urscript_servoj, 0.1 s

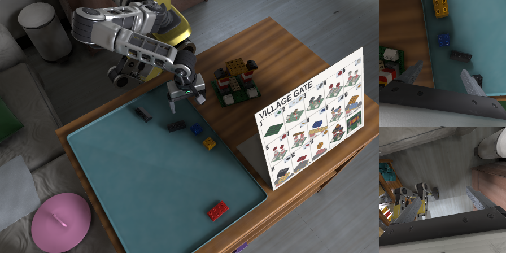R joints 43 97 -22 128 -73 103 -144, 281 -371 887, 0 0 -100, 0 -100 0, 110. L joints 123 17 82 116 62 74 -58, 109 548 870, 0 0 -100, 96 -28 0, 94. Torso joints 239. Base. Camera 404 1065 1735, -25 -44 -86, -83 56 -4
servoj([0.7454, 1.7000, -0.3905, 2.2316, -1.2700, 1.7907, -2.5181]) # right
rq_move(0) # right
servoj([2.1543, 0.2930, 1.4329, 2.0324, 1.0760, 1.2929, -1.0082]) # left
rq_move(38) # left
set_torso([0.239])
set_base([0.000, 0.000, 0.0000])

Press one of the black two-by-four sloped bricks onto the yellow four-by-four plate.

servoj([0.7454, 1.7006, -0.3914, 2.2313, -1.2699, 1.7896, -2.5187]) # right
servoj([2.1038, 0.2461, 1.5282, 1.9942, 1.1324, 1.2898, -0.9100]) # left
